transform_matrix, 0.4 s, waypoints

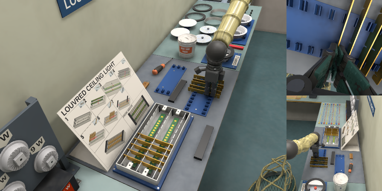R 567 -182 31, 0 0 -100, -13 -99 0, 1. Camera 515 742 812, 31 -69 -66, -94 -34 -8
matrix: 0.992 -0.129 0.004 0.567 -0.129 -0.992 0.001 -0.182 0.004 -0.002 -1.000 0.031; gripper: 0.001

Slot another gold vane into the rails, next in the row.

matrix: 0.991 -0.130 0.005 0.568 -0.130 -0.991 0.002 -0.182 0.005 -0.002 -1.000 0.043; gripper: 0.000
